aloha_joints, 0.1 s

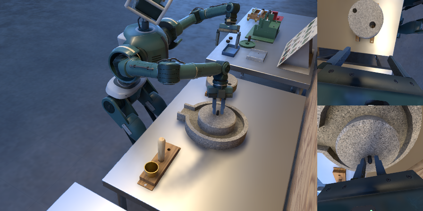R joints 110 22 -112 94 -88 88 -50, 499 -129 105, 17 -30 -94, 88 48 0, 26. L joints 104 83 -78 108 115 -101 114, 370 362 217, 7 -31 -95, -99 11 -11, 110. Torso joints 261. Base. Camera 712 -1120 887, -37 70 -61, 88 48 1
[1.808, 1.457, -1.368, 1.892, 1.999, -1.757, 1.994, 1.00, 1.920, 0.377, -1.949, 1.637, -1.531, 1.536, -0.876, 0.24, 0.261, 0.000, 0.000, 0.000]

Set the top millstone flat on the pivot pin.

[1.790, 1.471, -1.377, 1.931, 1.988, -1.716, 2.058, 1.00, 1.958, 0.376, -1.914, 1.622, -1.488, 1.579, -0.899, 0.35, 0.261, 0.000, 0.000, 0.000]
